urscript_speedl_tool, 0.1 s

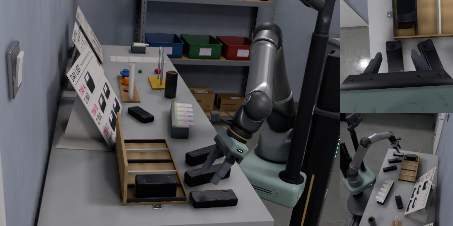R 159 578 1036, -46 88 -10, -21 0 98, 69. Base. Camera 1472, 3 37 93, 100 -8 0

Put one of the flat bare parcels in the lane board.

speedl(in_tool([-0.124, -0.024, 0.013, 0.00, 0.06, -0.03]), a=5)
rq_move(94)
set_base([0.000, 0.000, 0.00])
